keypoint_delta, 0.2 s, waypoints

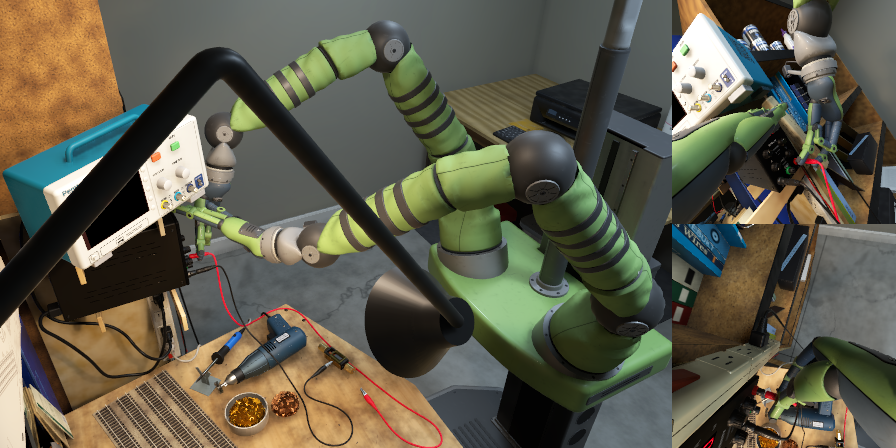R -278 703 915, -1 58 -81, -31 77 56, 6, tips 16 25 147, 15 59 144, 6 33 78. L -236 684 863, -60 77 21, 72 63 -28, 36, tips 63 -122 85, 27 -162 112, 4 -183 106. Camera 1848, 0 57 82, 100 0 0

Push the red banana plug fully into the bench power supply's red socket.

R501500499499505503502498499t499498499i500501500m500501504 L496517501508500499525525492t500500500i500500500m501538536
